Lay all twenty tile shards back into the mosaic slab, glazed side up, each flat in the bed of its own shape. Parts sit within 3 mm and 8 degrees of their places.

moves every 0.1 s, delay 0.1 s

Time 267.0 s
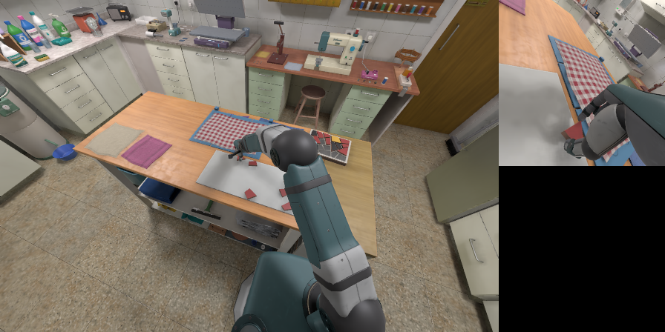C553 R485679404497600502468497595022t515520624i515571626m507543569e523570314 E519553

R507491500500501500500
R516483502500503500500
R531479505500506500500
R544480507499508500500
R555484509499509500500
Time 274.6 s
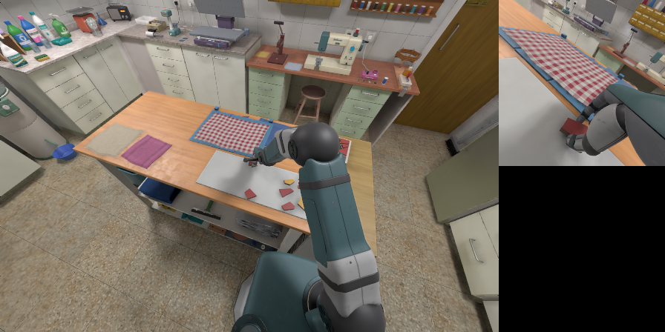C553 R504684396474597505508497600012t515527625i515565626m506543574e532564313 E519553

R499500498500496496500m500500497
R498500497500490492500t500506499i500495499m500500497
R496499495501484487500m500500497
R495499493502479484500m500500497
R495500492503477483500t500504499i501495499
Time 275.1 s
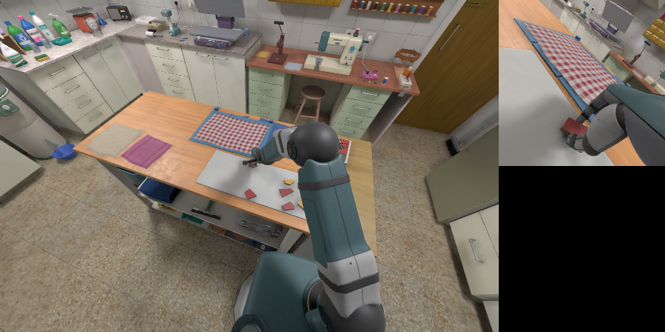C553 R504684394488599502489496599012t515528624i515565626m507544570e531564313 E519553

R496500493504476483500
R496500495506476483500
R496500496508476484500
R497501497510477484500
R498501497512477484500
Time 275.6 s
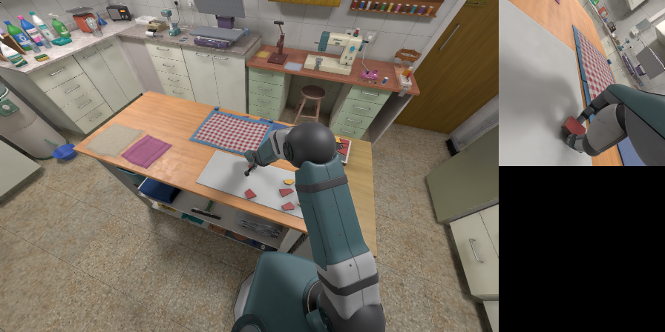C553 R503684392516597515446496584012t515527624i515565626m507544569e529563311 E519553

R498502496514478484500
R498501496515480485500
R499502496516482487500
R500502496516485488500
R500502497513489491500
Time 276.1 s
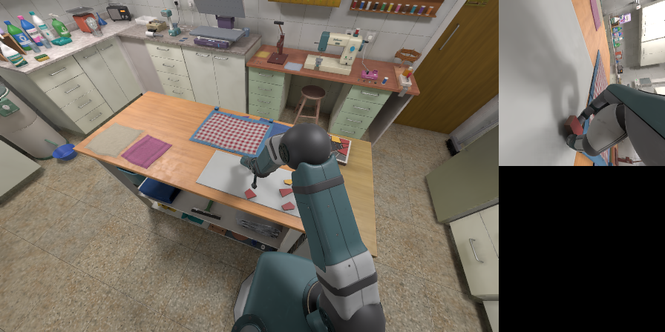C553 R502684391530582549418496557012t515527624i515564626m507544569e527563311 E519553

R500502498509493494500
R500501499505497497500
hold
hold
R500500500500500500500t500503500i500496499
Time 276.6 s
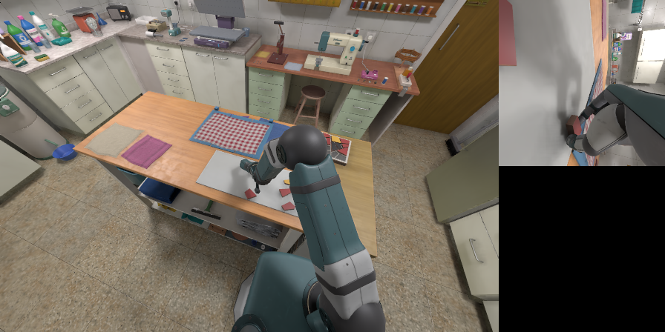C553 R502684391531573561413497548012t515527624i515564626m507544569e526565311 E519553

Rt500501500i500499500
Rt500499500i500501500
Rt500497500i500503500
Rt500495500i500505500
Rt500484500i500517500m500500502
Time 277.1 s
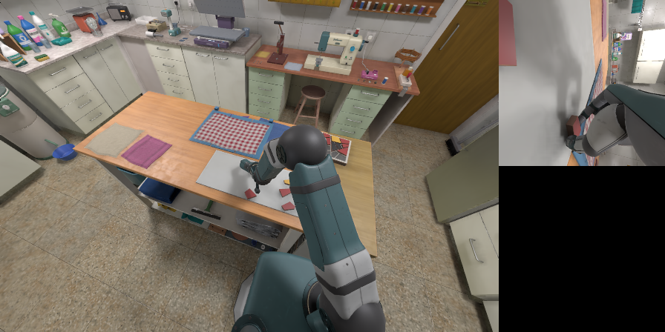C553 R502684391531573561413497548015t515525625i515566626m507543569e526565311 E519553

Rt500487500m500499503
Ri500510499m500500504
Rm500500503
hold
R500498500499500500500
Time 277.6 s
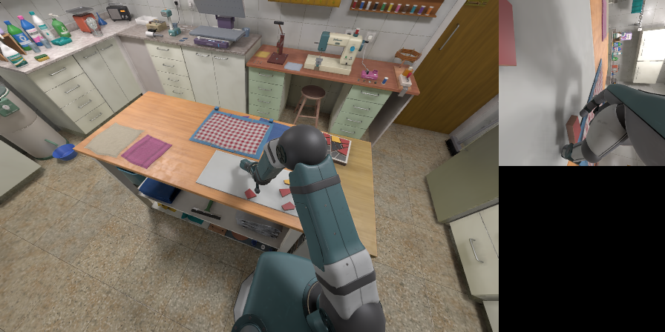C553 R502684391531573561413497548036t515511625i515582625m507543573e526565311 E519553

R500491501496503502500m500500501
R501483502491507506500
R501485504483515512500
R501492505478523518500t500501500
R502496506477529522500
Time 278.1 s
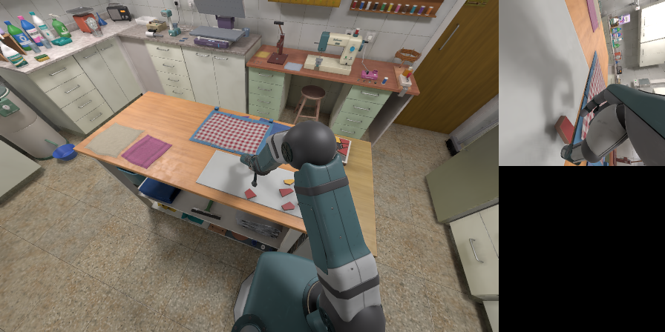C553 R502679392529587541422496563037t515511625i515582625m507543574e527560309 E519553

R503498505480532523500
R503499503484534524500
R504500502488535525500
R505501501492536526500
R505501500496536527500
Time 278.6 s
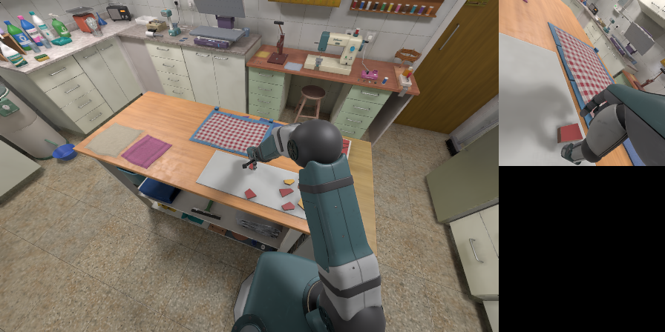C553 R503679392497600502476497597036t515512625i515582625m507543574e530560309 E519553

R505502499500534529500
R506502498503532530500
R505503497506528530500
R504504496509523528500
R503503496509517523500
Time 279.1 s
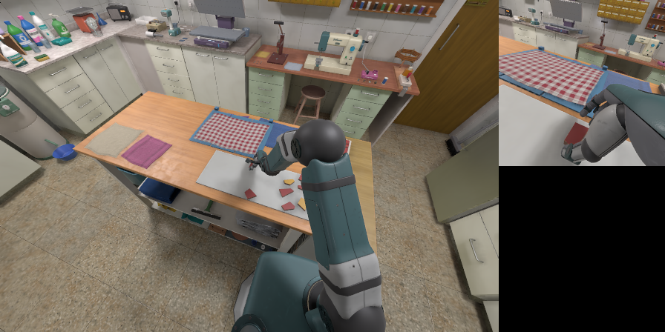C553 R503680392450584522536497593036t515512625i515582625m507543574e533561311 E519553

R503502498507511516500
R502501499504505508500
hold
hold
hold
R500508501500501501500t500504500i500495500
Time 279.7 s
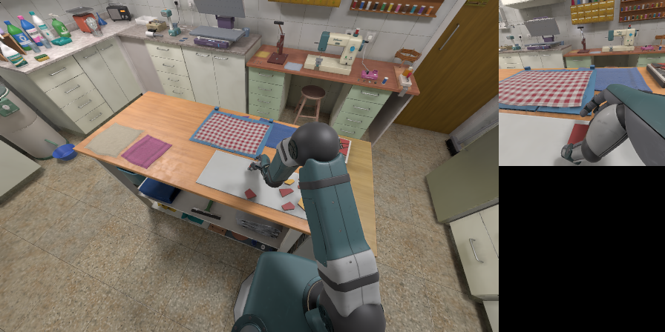C553 R504680391438570536548498587036t515512625i515582625m507543574e532565314 E519553

R501515502501501502500
R501512501t500504500i500495500
Rt500504500i500495500
Rt500504500i500495500
Rt500504500i500495500
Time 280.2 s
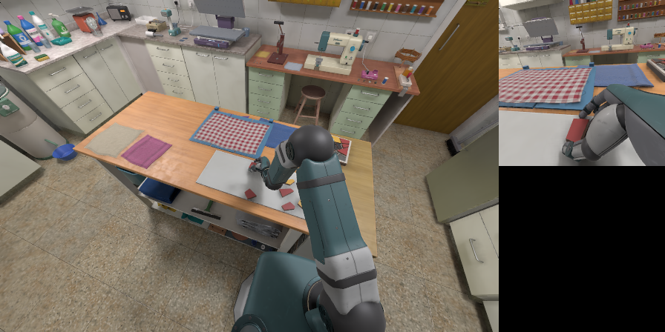C553 R504684392438569537549498587029t515516625i515576625m507543574e532569316 E519553

Rt500504500i500495500
Rt500503500i500498500m500500499
R500499501497497495500t500504499i500497499m500500497
R499499502495494490500t500506499i501495499
R498498502493489484500m500500497
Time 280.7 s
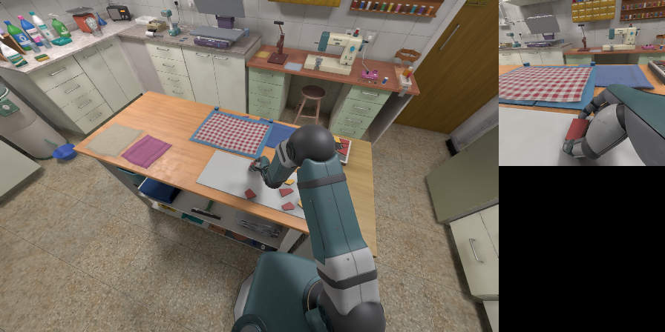C553 R504684392440573533547498588025t516518625i515573625m507543572e532568316 E519553

R498497502491485480500m500500497
R497497501492482478500
R497498501494480478500
R497498501496478479500
R497499501498477480500
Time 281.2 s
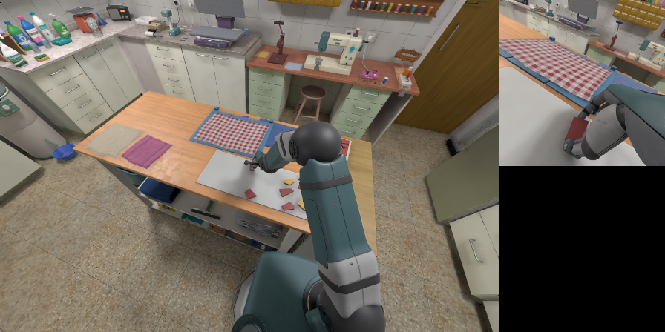C553 R504684392466594508516498599024t516519624i516573625m507543569e532563312 E519553

R496499501500477481500
R496499501501476481500
R497500500503476482500
R497500499505476482500
R497500498507475483500
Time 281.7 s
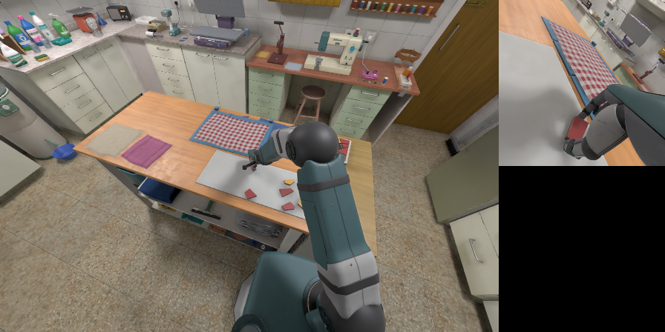C553 R503684391500600503471498596024t515519624i516573625m507543569e530563311 E519553

R497500498508476483500
R498501497509477484500
R498501497510480486500
R499501497509484489500
R499500498507488492500
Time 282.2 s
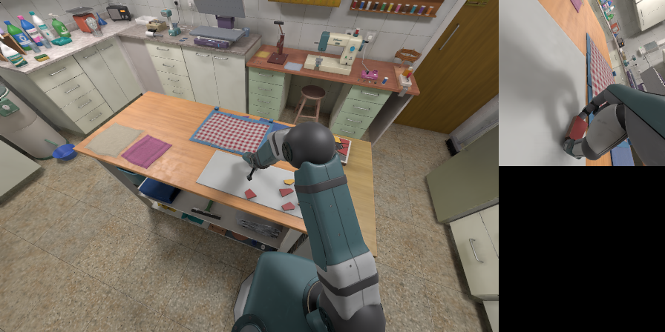C553 R503684391522595522436498577024t515519624i516573625m507543569e528562311 E519553

R499495499504494496500
R500489500501498499500
R500486500
R500487500
R500492499
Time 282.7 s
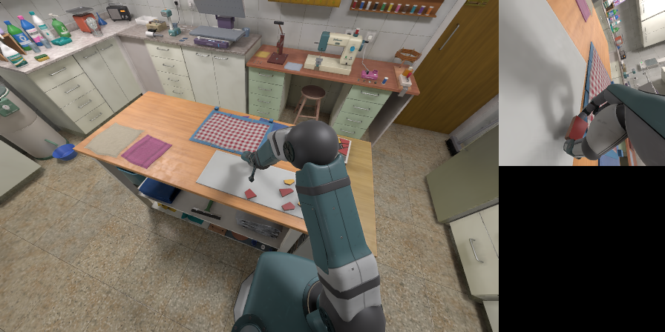C553 R503679391527591531428498569024t515519624i516573625m507543569e528560309 E519553

hold
hold
hold
R508493504500502500500
R518485508500505501500
R532481513500509502500
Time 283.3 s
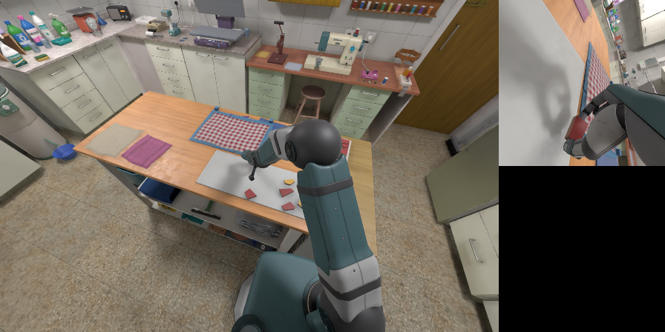C553 R504677391527591530429498570024t515519624i516573625m507543569e529558307 E519553

R544482518500512503500
R552486523500514503500
R557489525500515503500
R559493525500515503500
R560496525500515504500
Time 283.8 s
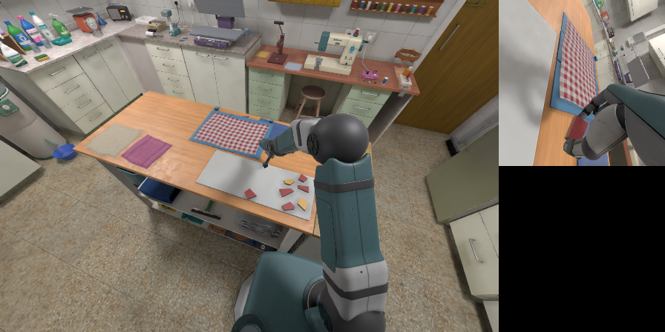C553 R527669401528593524446495584024t515519624i516573625m507543569e540555307 E519553

R560499525501515504500
R560500525501514503500
R560500524501514503500
R561499524502514503500
R561500524502513503500
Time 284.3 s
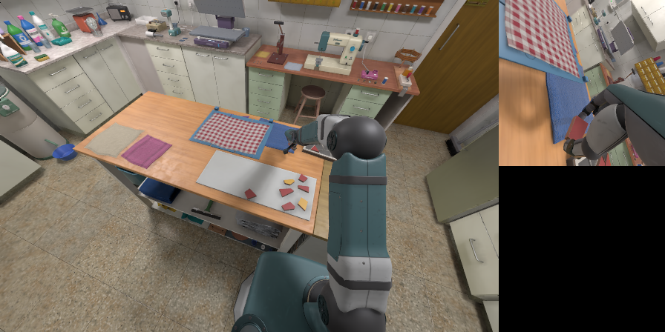C553 R555668413527595517469491595024t515519624i516573625m507543569e553561313 E519553

R560502524502513503500
R560505524502512503500
R558508523502512503500
R552510521502510503500
R543512517502508502500
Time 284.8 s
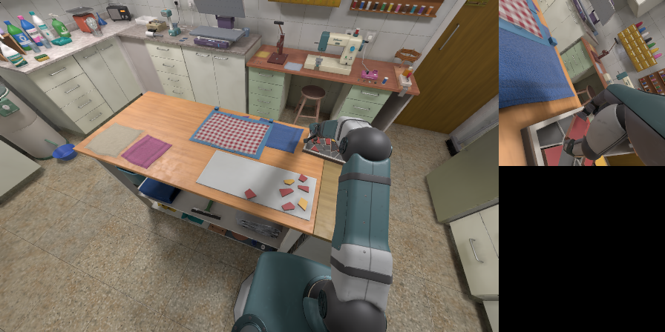C553 R590670427523596513496487599024t515519624i516573625m507543569e566575319 E519553

R530513512502506501500
R519512507502504501500
R509507503
R503502501
hold
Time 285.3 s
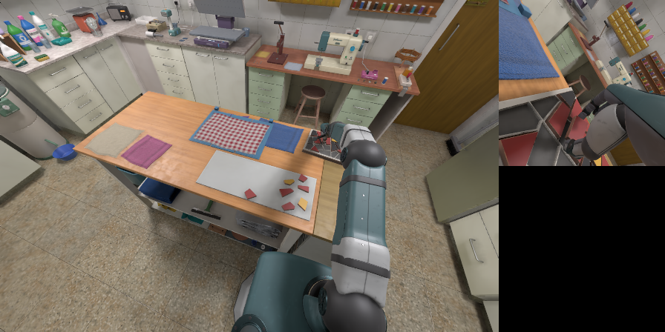C553 R604676433522597513506485599024t515519624i516573625m507543569e573587323 E519553

hold
R500505500500499499500t501504500i500496500
R501509500t501503500
R501507500i500497500
Rm500500501
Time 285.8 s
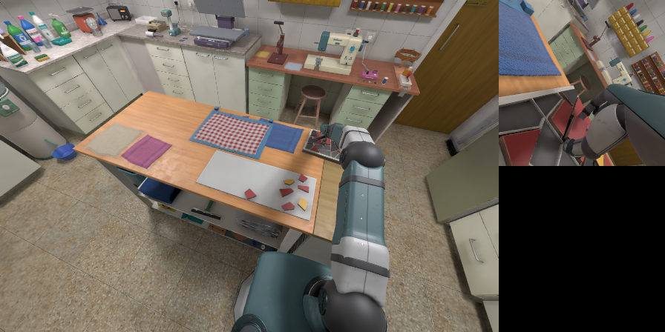C553 R605678433523596514505485599024t516519625i515573626m507543569e573588323 E519553

Rt500503499
Rm500500502
Rt500502500i500498500m500500501
Rt500501500i500499500m500500499
Rt500499500i500501500m500500499
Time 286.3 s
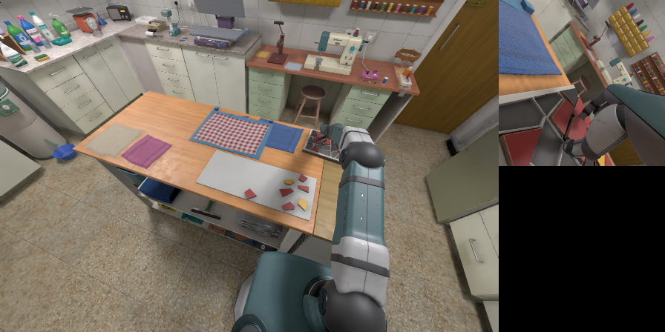C553 R605678433523596514505485599025t516518624i515573626m507543571e573589323 E519553

Rt500497500i500503500
Rt500496500i500504500
Rt500497500i500504500m500500501
Rt500499500m500500502
Rt500501500m500500503
R500499500m500500503
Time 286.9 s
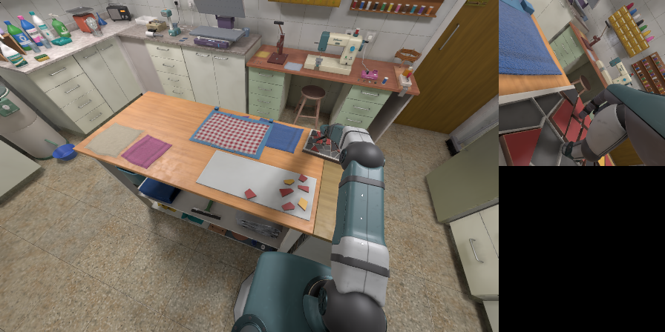C553 R605678433523596514505485599031t516514624i515578626m507543571e573589323 E519553

R500495500
R499490500
R500486500t499500500m500501501
R500486500
R500491499
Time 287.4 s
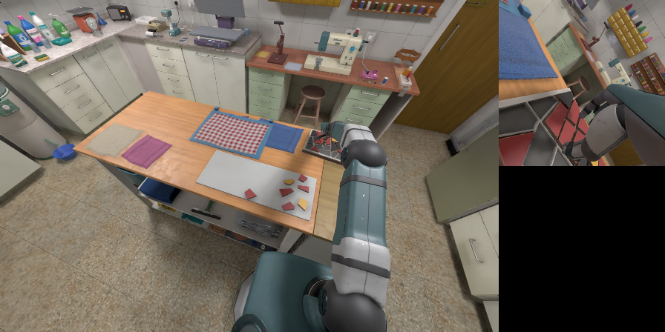C553 R605674434523596514505485599030t515515624i515578626m507543574e573586323 E519553

hold
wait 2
Rt500499500i500503499m500500501
Rt500487501i500516498m499504513
Rt500468496i502533492m497525533
Rt500457486i505541486m497564537
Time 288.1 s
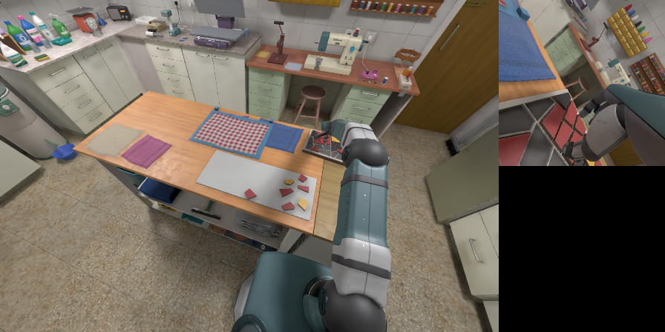C553 R605672433523596514505485599037t515512625i515584625m506544578e573585322 E519553

Rt501465484i506534484m499577519
Rt497479486m501556501
Rt500491493m501525494
Rt500496496m500511495
Ri500501499m500506497
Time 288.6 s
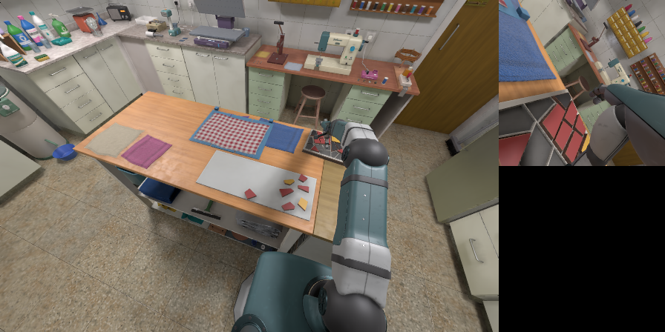C553 R605672433523596514505485599096t514465609i521629608m504625611e573585322 E519553

R505500503501499498500
R514500508502498496500
R524502513504497492500
R533503518506496489500
R535502519506496488500
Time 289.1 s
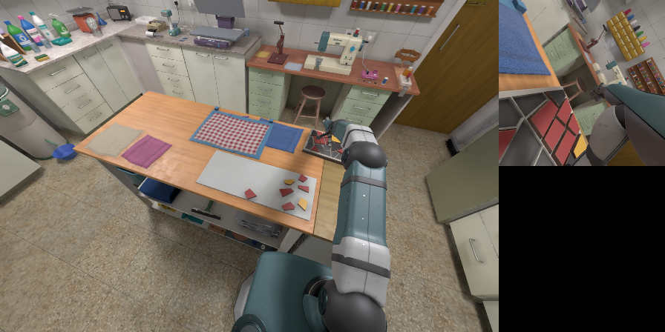C553 R611672437529594517501482598096t515464607i521630607m504630608e575590323 E519553

R533502517506496488500
R526504513506497490500
R515508508504498494500
R507509504502499497500
R503508501
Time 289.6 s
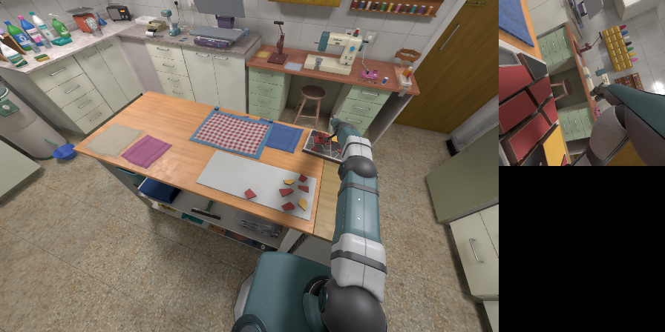C553 R626675445544586528491473596096t515464607i521630607m504630608e579607324 E519553

R501505500
R500504500
R500502500
hold
hold
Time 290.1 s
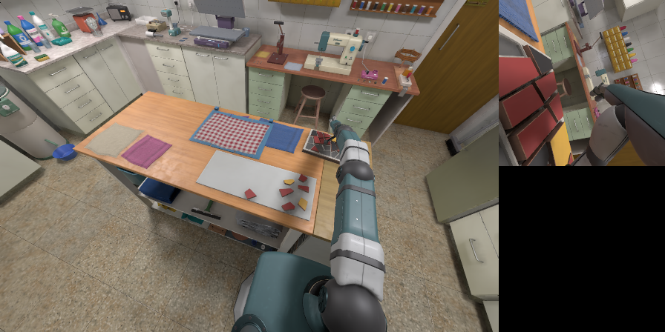C553 R627677445545585528491473596096t514464607i521630607m504630608e580611325 E519553

Rt501500499
hold
hold
R501500500t501500500
R502500500
hold
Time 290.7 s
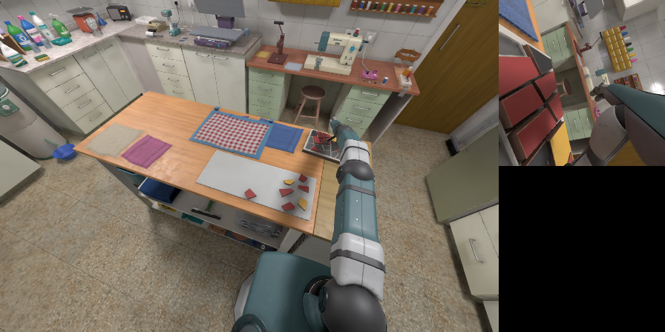C553 R627677445545585528491473596096t515463605i521630607m504630608e580611325 E519553

R501500500501500500500t500500501
hold
R500499501500500500500
R500498501
R500496500
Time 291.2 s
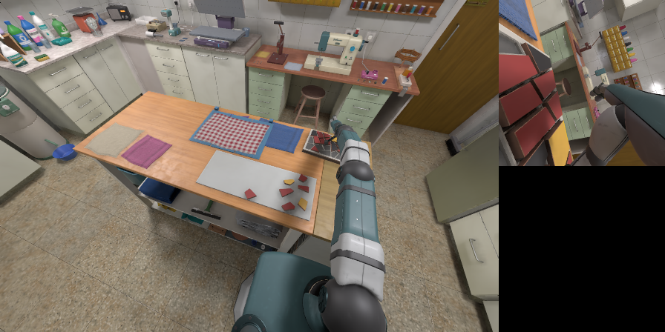C553 R627677446545585528491473596096t515463606i521630607m504630608e580611325 E519553

R500493500
R499488496
R498484490
R497481485
R496484483
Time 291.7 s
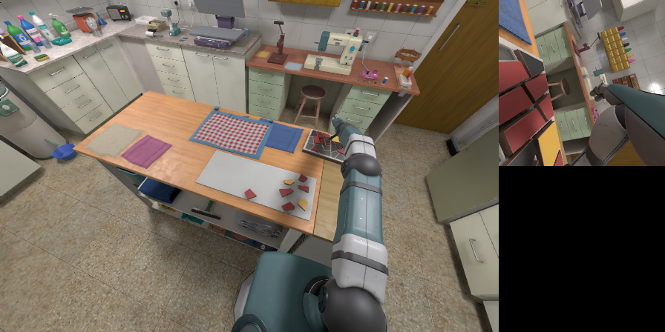C553 R627671443545585528491472596096t515463606i521630607m504630608e580602324 E519553

R497490488
R499496495
R501499499
hold
hold
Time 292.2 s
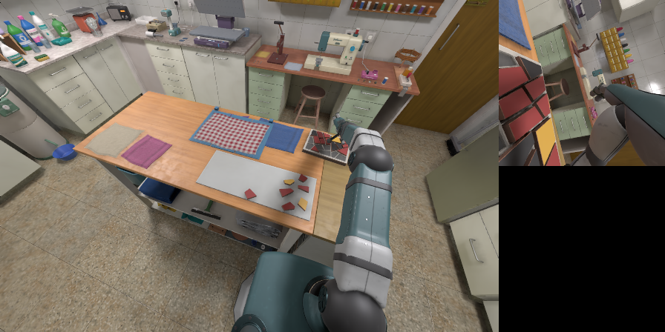C553 R626667439545585528491473596096t515463606i521630607m504630608e579591322 E519553

R500500500500500500500t500501501i499499502m500498501
Rt500506506i498493507m499476507
Rt500514512i496486512m500438499
Rt499518513i495479514m501427479
Rt502517510i496482510m502445464
Rt501512505m502473467
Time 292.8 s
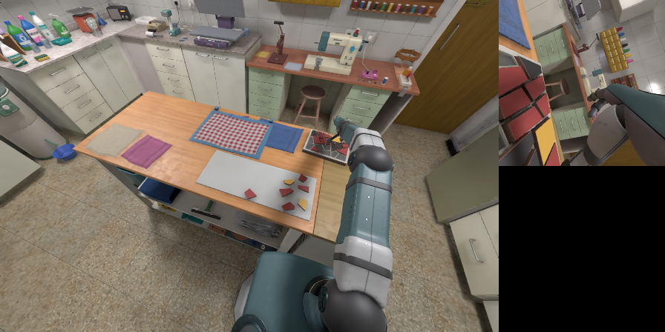C553 R626667439545585528492473596096t515476618i517617619m505570607e579591322 E519553

Rt500506503m501491482
hold
Rt499503501i500499501
R494500496500500501500t499512502i500489502
R484501489499500502500t500513501
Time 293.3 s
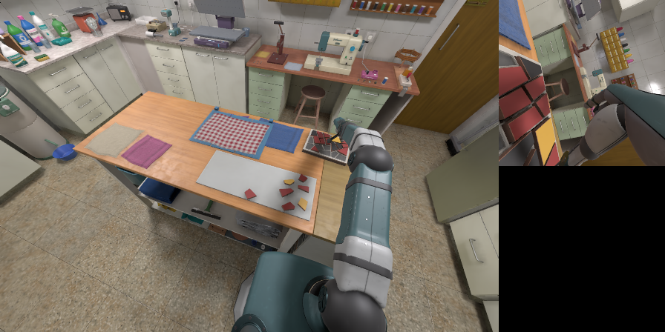C553 R626667439545585528492473596072t515488623i515605624m506544574e579591322 E519553

R473502480498499503500t500513500i500485500
R463503473497498504500t500510500i500488500
R455504468497498505500t500510500i500490500
R450504465496497506500i500496500m500500499
R448504464496497506500i500497500m500499500
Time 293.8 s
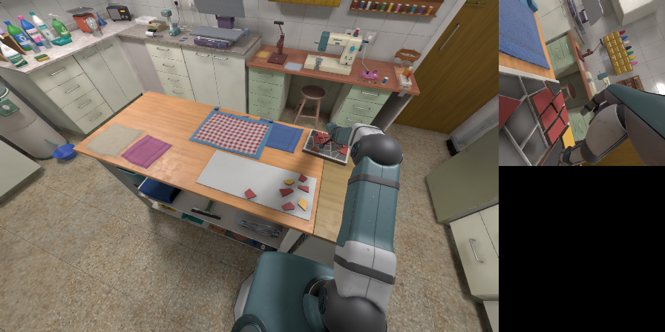C553 R610669427539588527491475596043t515507625i515585625m506544574e573576318 E519553

R448503464496497505500t500502500i500496500m500500499
R448502464495496505500t500503500i500496500m500500497
R448500464495496505500t500502500m501500500
R447500464495496505500t500499500i500502500m500500501
R447500464496496505500t500499500m500500502
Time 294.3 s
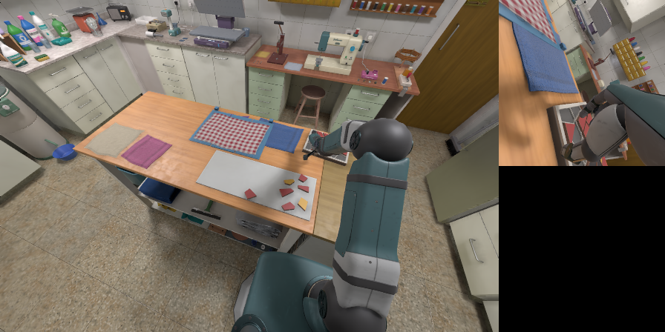C553 R585670409530592523487480597035t515512625i515580625m506544572e563560311 E519553

R447500464495495505500
R447500464495494504500
R447500464495494504500
R446500464495494504500
R446500464495493504500
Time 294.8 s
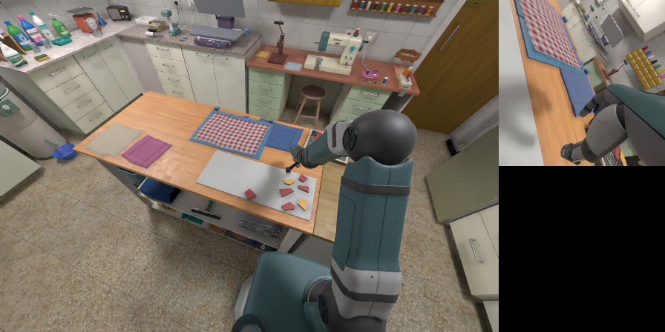C553 R554670388520596518478487597036t515511625i515582625m506544574e552549302 E519553

R446500464496492504500
R445502464496492504500
R445503464495491503500
R446506464495490503500
R446509464495490503500
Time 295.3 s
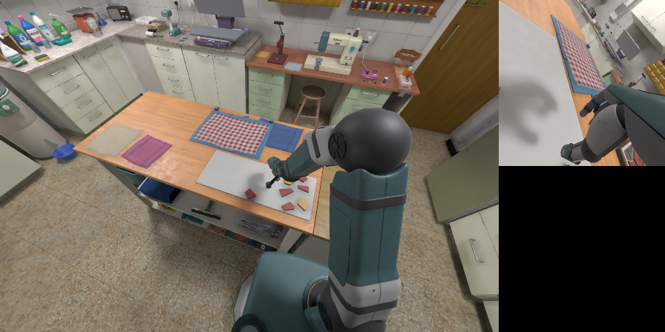C553 R526671368512598513465492593036t515512625i515582625m506544574e541543294 E519553

R450512468495491502500
R456513472496492502500
R466514479497494502500
R477514485498496501500
R487510492499497501500
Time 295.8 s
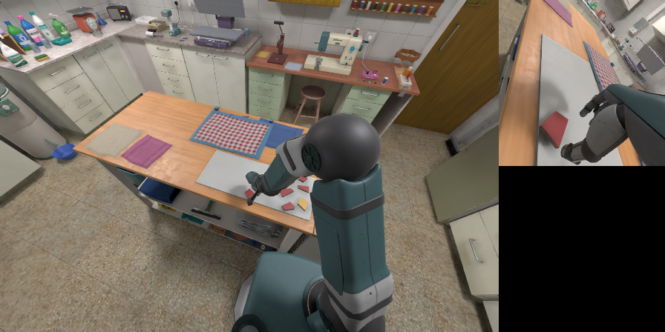C553 R503677352507600507451497587036t515512625i515582625m506544574e530545293 E519553

R494504496
hold
hold
R499501501t500501500i500499500
R499508501t500505500i500495500
